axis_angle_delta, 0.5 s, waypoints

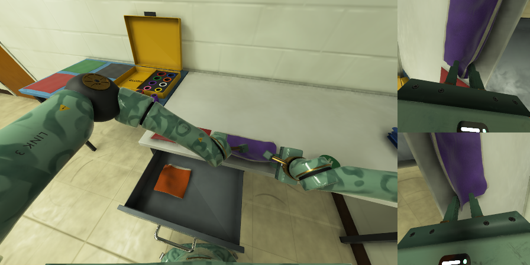R 439 -302 831, 63 -10 -77, 75 -20 63, 25. L 501 -93 833, 59 -24 -77, -75 20 -63, 24. Base. Head 0 49. Camera 173 0 1301, 66 0 -75, 0 -100 0

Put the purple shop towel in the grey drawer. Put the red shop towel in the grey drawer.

right position: -1.2 0.2 2.9; rotation: 0.40 0.89 -0.23 11.9; gripper: 3.3
left position: -1.3 1.2 3.0; rotation: 0.05 0.94 0.33 8.4; gripper: 3.2
base: 0.0 0.0 0.0
head: -0.1 0.0
